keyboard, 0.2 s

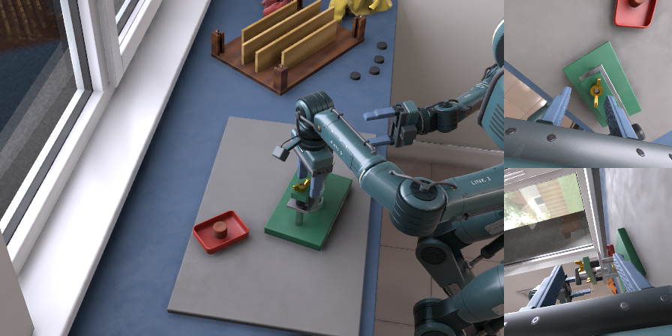R 297 1179 1381, -97 1 -23, 1 100 0, 76. L 134 1127 1140, 0 100 1, -39 0 92, 52. Base. Camera 1305, 1 69 72, 100 -1 0

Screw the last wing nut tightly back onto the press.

L> a9 f5 w3
